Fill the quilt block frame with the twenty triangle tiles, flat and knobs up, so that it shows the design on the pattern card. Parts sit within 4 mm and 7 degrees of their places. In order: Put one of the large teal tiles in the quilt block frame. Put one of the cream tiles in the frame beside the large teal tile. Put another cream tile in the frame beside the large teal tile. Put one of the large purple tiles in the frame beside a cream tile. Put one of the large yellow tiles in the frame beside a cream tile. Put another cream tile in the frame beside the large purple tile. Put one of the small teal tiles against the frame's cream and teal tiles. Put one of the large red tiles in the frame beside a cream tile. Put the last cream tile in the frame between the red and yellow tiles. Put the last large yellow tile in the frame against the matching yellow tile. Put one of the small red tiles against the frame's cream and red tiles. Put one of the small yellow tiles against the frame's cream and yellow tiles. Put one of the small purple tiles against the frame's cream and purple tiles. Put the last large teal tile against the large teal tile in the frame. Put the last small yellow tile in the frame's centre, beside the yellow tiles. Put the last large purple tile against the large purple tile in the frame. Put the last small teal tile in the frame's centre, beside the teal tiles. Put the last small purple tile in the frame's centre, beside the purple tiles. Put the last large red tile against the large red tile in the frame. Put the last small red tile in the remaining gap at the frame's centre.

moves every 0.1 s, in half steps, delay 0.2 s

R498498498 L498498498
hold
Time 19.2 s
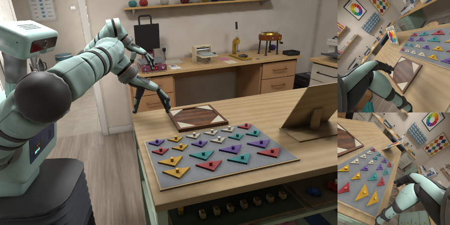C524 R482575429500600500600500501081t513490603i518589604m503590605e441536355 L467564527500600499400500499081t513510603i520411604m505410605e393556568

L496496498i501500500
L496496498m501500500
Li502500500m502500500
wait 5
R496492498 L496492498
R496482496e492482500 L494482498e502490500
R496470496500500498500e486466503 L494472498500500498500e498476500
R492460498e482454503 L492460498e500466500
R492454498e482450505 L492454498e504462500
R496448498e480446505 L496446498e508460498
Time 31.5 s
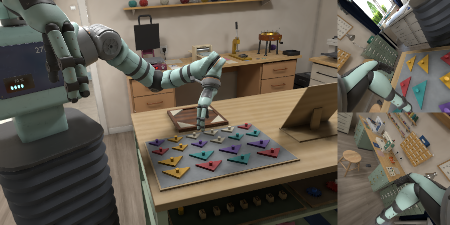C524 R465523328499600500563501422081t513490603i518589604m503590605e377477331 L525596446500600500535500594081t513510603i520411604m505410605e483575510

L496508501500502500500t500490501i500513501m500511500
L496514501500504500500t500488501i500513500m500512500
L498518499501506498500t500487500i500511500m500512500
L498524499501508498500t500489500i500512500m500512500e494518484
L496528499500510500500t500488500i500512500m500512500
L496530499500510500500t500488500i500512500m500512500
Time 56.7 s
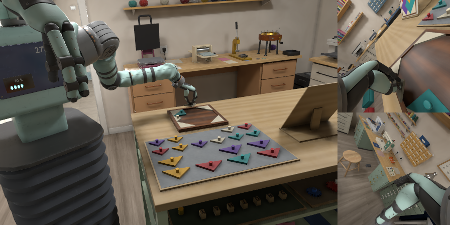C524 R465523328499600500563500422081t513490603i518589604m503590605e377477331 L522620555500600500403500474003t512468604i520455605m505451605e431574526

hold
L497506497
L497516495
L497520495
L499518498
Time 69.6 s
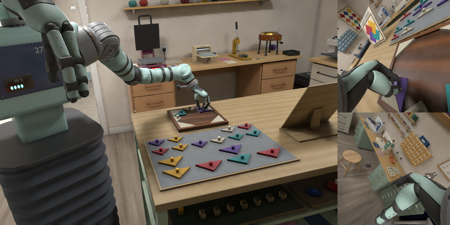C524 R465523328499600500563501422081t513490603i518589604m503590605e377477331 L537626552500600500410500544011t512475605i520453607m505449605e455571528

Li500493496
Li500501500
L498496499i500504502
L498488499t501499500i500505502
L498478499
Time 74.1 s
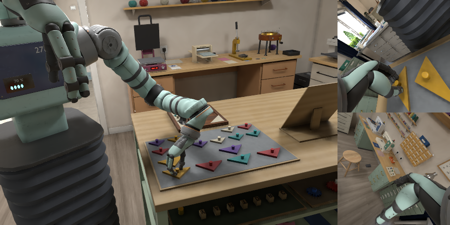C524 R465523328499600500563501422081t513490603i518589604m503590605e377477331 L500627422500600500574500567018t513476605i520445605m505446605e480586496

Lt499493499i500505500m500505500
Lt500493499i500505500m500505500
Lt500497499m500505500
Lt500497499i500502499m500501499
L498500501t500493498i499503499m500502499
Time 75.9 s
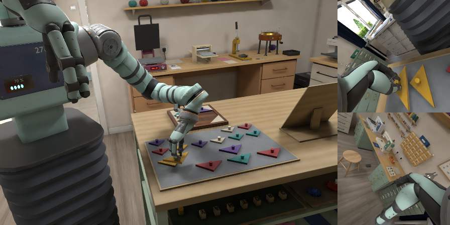C524 R465523328499600500563501422081t513490603i518589604m503590605e377477331 L502617435500600500550500586004t513470605i520452606m506454605e470582512

L515498598500430500500e395494540
L515498598501430498500e399494527
L515498598502430499500e404494516
L515498600502430501500e413494504
L515498598500430500500
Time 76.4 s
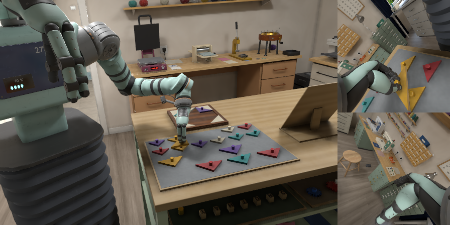C524 R465523328499600500563501422081t513490603i518589604m503590605e377477331 L506617459500600499493501600004t513470605i520452606m506454605e447580521

L515498598501430498500
L515498598502428499500
L515498598502428499500e452508480
L515500598501430498500e462512474
L516500596501430498500e473512478
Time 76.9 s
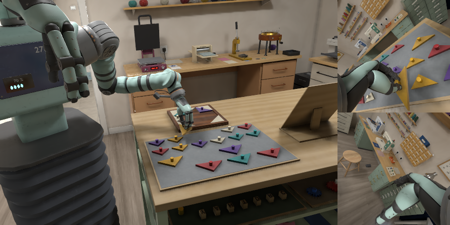C524 R465523328499600500563501422081t513490603i518589604m503590605e377477331 L511617486500600499433500574004t513470605i520452606m506454605e427578521

L516498594502430501500e485512479
L513502585502438501500e495516480
L511506572502448499500e500518479
L508510550502462499500
L504510528500478500500
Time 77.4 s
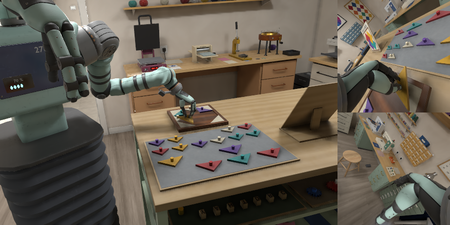C524 R465523328499600500563500422081t513490603i518589604m503590605e377477331 L516617512500600499402500520004t513470605i520452606m506454605e421581516

L501506513500488500500
hold
L498498499
hold
L498498499
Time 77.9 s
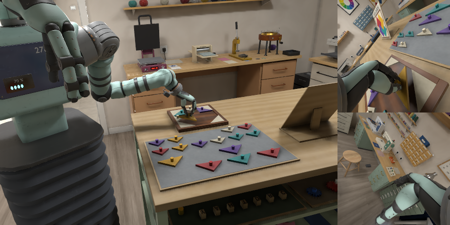C524 R465523328499600500563501422081t513490603i518589604m503590605e377477331 L517620519500600499400500499004t513470605i520452606m506454605e422584514

L498506499
L498514499
L498518501
L498516501e498498499
L496512499e496492507
L494508498e493492508
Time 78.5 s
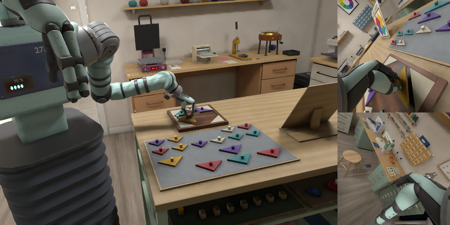C524 R465523328499600500563501422081t513490603i518589604m503590605e377477331 L517624520500600499400500500004t513470605i520452606m506454605e422584512

L493504496e493496504
L492500493500498500500e492498498
L491498495
L495498496
L497500497
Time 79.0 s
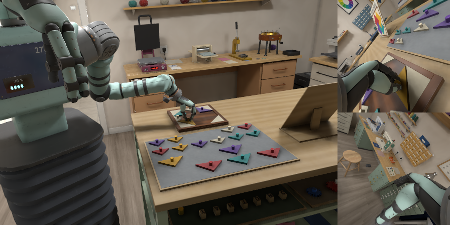C524 R465523328499600500563501422081t513490603i518589604m503590605e377477331 L516626519500600500400500499004t513470605i520452606m506454605e420583513

Lt501495499i500503499
L498498499t500499500i500501500m500501500
Lt500501500i500499500m500499500
Lt500501500i500498500
Lt500502500i499498500m500498500
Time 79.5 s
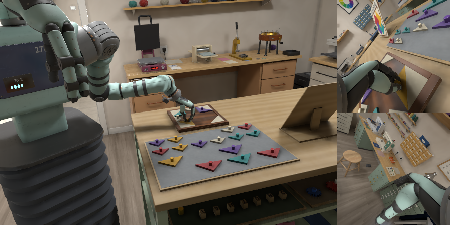C524 R465523328499600500563501422081t513490603i518589604m503590605e377477331 L516626518500600500400500499005t512470605i520452606m506453606e420583513

Lt500503500i500497500m500497500
Lt500506500i500494500m500493500
Lt501506499i500494499m500494499
Lt501505499i500497499
Lt500502500m500499500
Lt500499500i500501500
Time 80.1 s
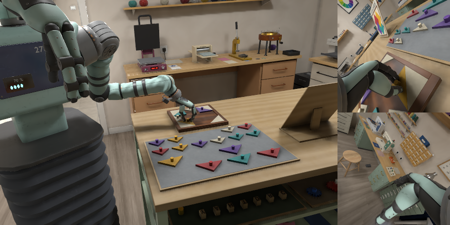C524 R465523328499600500563501422081t513490603i518589604m503590605e377477331 L516627518500600500400500499018t513476605i520445605m506446605e420583513

L498488499
L498478499t500498500
L498470499
L501464498501502498500
L510468493500506500500
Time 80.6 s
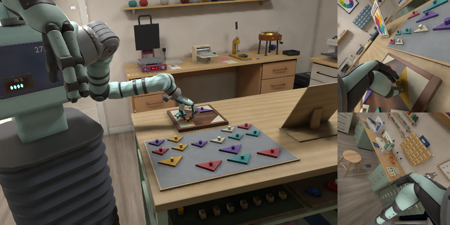C524 R465523328499600500563501422081t513490603i518589604m503590605e377477331 L515624518500600500400500499017t513476604i520446605m506446605e420583514

L526474482500512500500
L548484472500520500500
L565490461500528500500t500502500i500498500m500498500e572504519
L581492451500534500500e590504513
L591494445500536500500e603500511
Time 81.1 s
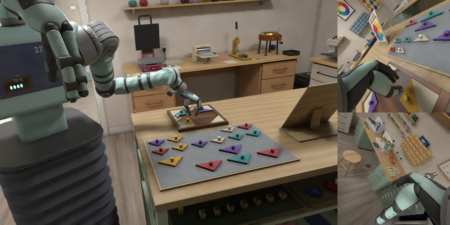C524 R465523328499600500563500422081t513490603i518589604m503590605e377477331 L526618513500600500401500514017t513476604i520446605m506445605e431581520

L593494444501538498500t500501500e610494503
L591496445501538498500e608494494
L581498451501534498500e598494485
L566504459500528500500e581496478
L546508472498520499500
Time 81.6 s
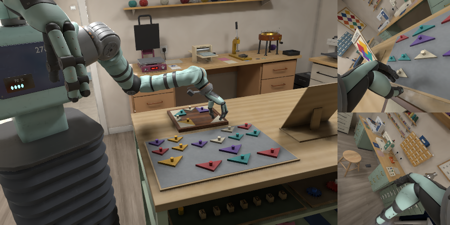C524 R465523328499600500563500422081t513490603i518589604m503590605e377477331 L549618499500600500410499544021t513477604i520444605m506444605e454580521

L526508482499514498500
L510502493
L501498498
hold
hold
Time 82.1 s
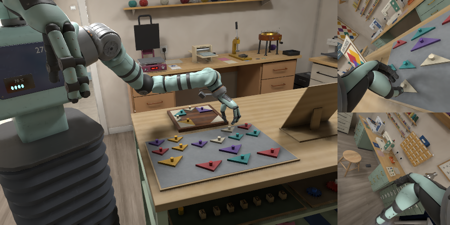C524 R465523328499600500563501422081t513490603i518589604m503590605e377477330 L558620493500600500418500557021t513477604i520444605m506444605e468579516

hold
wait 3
L495496503
hold
hold
hold
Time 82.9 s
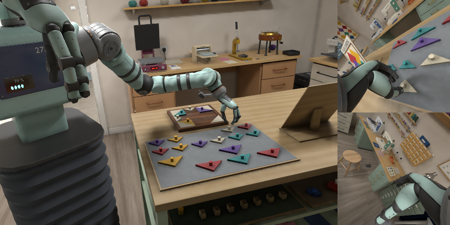C524 R465523328499600500563501422081t513490603i518589604m503590605e377477331 L558620494500600500417500556021t513477604i520444605m506444605e468579516

L498496499500490500500
L498496499500480500500
L498498499500466500500
L498496499500454500500
L499496498501444498500e485528473
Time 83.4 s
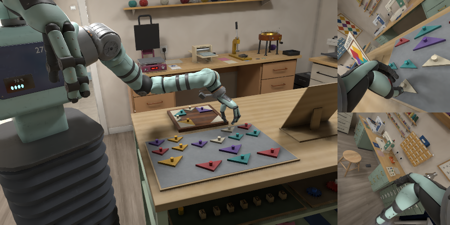C524 R465523328499600500563501422081t513490603i518589604m503590605e377477331 L558620494500600500412500547021t513477604i520444605m506444605e467580516

L499496498501438498500
L498496499500434500500
L498496499500434500500
L498496499501434498500
L498496499502432501500
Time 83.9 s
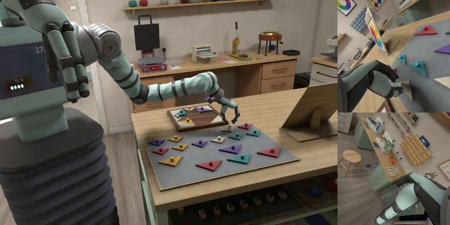C524 R465523328499600500563501422081t513490603i518589604m503590605e377477331 L558620493500600499400500492021t513477604i520444605m506444605e464587508

L496496499502432501500
L497498497502434501500
L499500498502442501500
L498504499502452501500
L496506499502466501500
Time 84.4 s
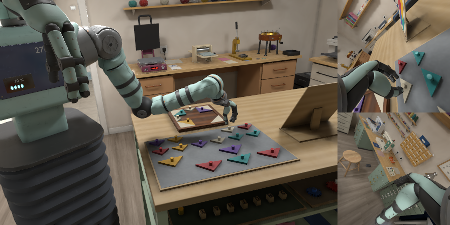C524 R465523328499600500563501422081t513490603i518589604m503590605e377477331 L559620493500600499427500432021t513477604i520444605m506444605e469596485

L496506499500480500500
L498516501500490500500
L498524501t500499500m500501500
L498520499t500495499i500502500m499503499
L498512499t500498500m500503500
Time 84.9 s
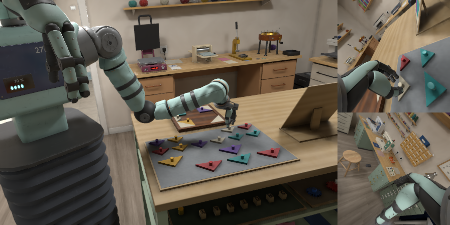C524 R465523328499600500563501422081t513490603i518589604m503590605e377477331 L559624493500600500441500419021t513477604i520444605m506444605e471596479

Lt500496500i500505500m500505500
Li500505500m500504500
Lt500496500i500505500m500505500
Lt500496500i500505500m500505500
Lt500496500i500505500m500505500
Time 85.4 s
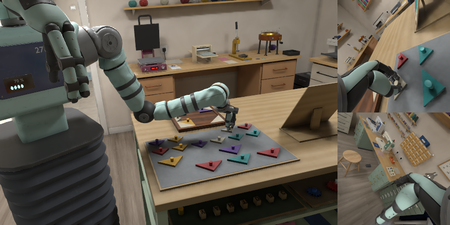C524 R465523328499600500563501422081t513490603i518589604m503590605e377477331 L559627493500600500441500419009t513472604i520450605m505450605e471596479

Lt500501500i500506500m500505500
Lt500497499i500501499m500501499
Lt500493498i499501499m500501499
hold
L496494499t501493498i499503499m499503499
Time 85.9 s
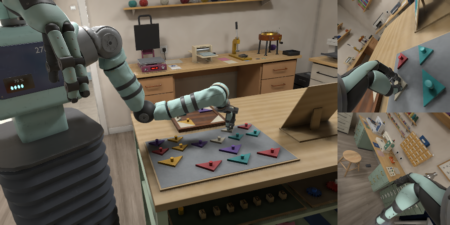C524 R465523328499600500563501422081t513490603i518589604m503590605e377477331 L559627493500600500441500420005t513472605i520454606m506454605e471596479

L496484499
L498472501500502500500
L495462511500510500500i499504499m500503499
L492458521500520500500
L489468537500536500500
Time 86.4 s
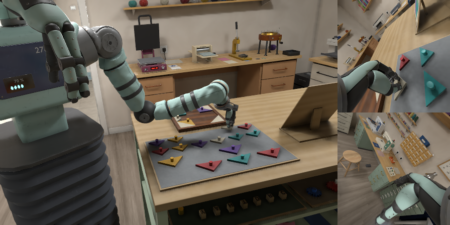C524 R465523328499600500563501422081t513490603i518589604m503590605e377477331 L559623493500600500439500421004t513470604i520452606m505454605e471596479

L486478550500550500500e466486590
L481488559500562500500
L481494567500570500500
L480496569500572500500
L480496569498572499500
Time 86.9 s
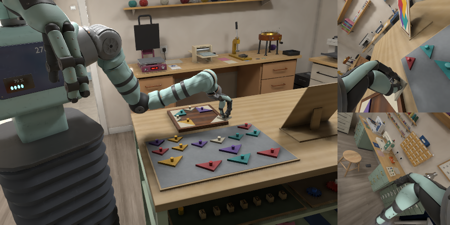C524 R465523328499600500563501422081t513490603i518589604m503590605e377477331 L555618507500600501408500460004t513470604i520452606m505454605e462591503

L479496571498574499500t499495499m500502499
L479496571500574500500e489442568
L479496573500572500500e508450546
L482496570498570501500e524456532
L484500562498562499500e536464519
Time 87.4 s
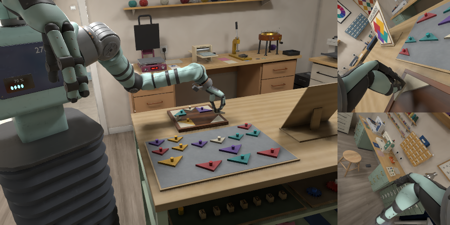C524 R465523328499600500563501422081t513490603i518589604m503590605e377477330 L550618527500600501404499528004t512470605i520453606m505454605e457575524

L486504550500552500500e541474508
L490506535500538500500
L492508521500524500500
L495502509
hold
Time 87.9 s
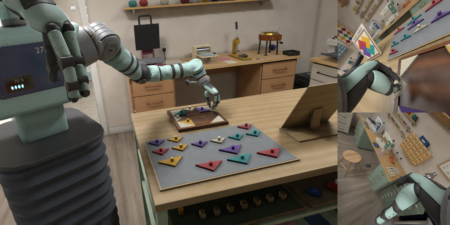C524 R465523328499600500563500422081t513490603i518589604m503590605e377477330 L547620539500600499424501565004t512470605i520453606m505454605e465569527

hold
L498506501
L498516501
L498518499
L498516499
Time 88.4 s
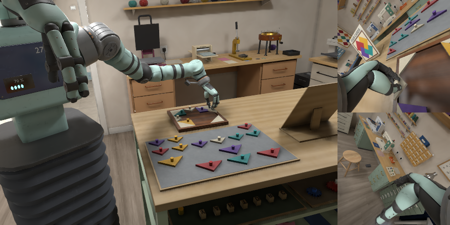C524 R465523328499600500563501422081t513490603i518589604m503590605e377477331 L547622539500600500425500567004t512470605i520453606m505454605e467569526

L500512500
L500506500
L503502503
L505500506
L503498505
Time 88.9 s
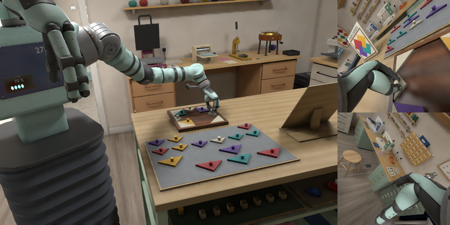C524 R465523328499600500563501422081t513490603i518589604m503590605e377477330 L548626540500600500425500566004t512470605i520453606m505454605e469570524

L501498502
L500498500
Lt501496499m500501499
L498498499t500499500i500501500m500501500
Lt500501500i500499500m500499500
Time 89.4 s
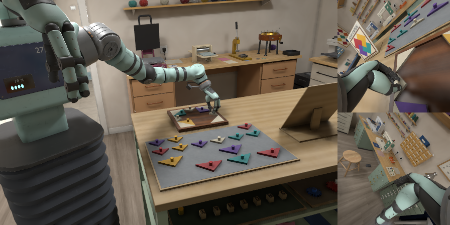C524 R465523328499600500563501422081t513490603i518589604m503590605e377477330 L548626541500600500425500566004t512470605i520453606m505454605e471569524

Lt500501500i500498500m500499500
Lt500502500i500498500m500498500
Lt500502500i500497500m500497500
Lt500505500i500493500m500493500
Lt500503500
Li500497500
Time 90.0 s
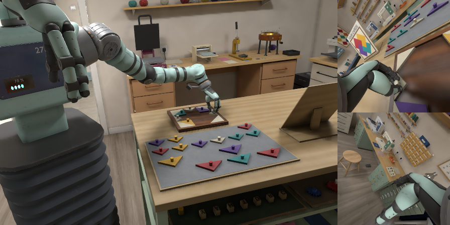C524 R465523328499600500563501422081t513490603i518589604m503590605e377477331 L549626541500600500425500566010t512473605i520450606m505451605e471569524

Lm500499500
L498494499
L498488499
L498480499
L498470499
L499464498
